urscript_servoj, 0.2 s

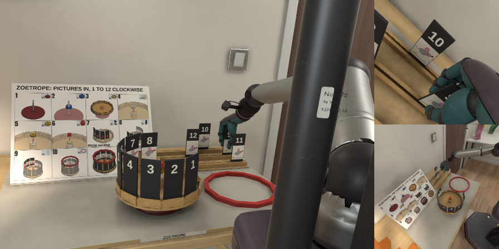R joints 20 69 50 56 -44 36 -6, 774 76 73, -1 0 -100, 90 43 0, 18, tips 15 30 124, 21 63 126, 4 63 126, -13 63 121, -28 65 109. Torso joints 667. Base. Camera -407 314 460, 96 -7 -26, -5 -100 8
servoj([0.3485, 1.2043, 0.8700, 0.9808, -0.7705, 0.6236, -0.1120])
rq_move(208)
set_thumb([0.015, 0.030, 0.124])
set_index([0.021, 0.063, 0.126])
set_middle([0.004, 0.063, 0.126])
set_ring([-0.013, 0.063, 0.121])
set_little([-0.028, 0.065, 0.109])
set_torso([0.667])
set_base([0.000, 0.000, 0.0000])

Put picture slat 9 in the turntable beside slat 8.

servoj([0.3457, 1.2164, 0.8598, 0.9853, -0.7755, 0.6041, -0.1089])
rq_move(207)
set_thumb([0.015, 0.031, 0.124])
set_little([-0.028, 0.066, 0.109])
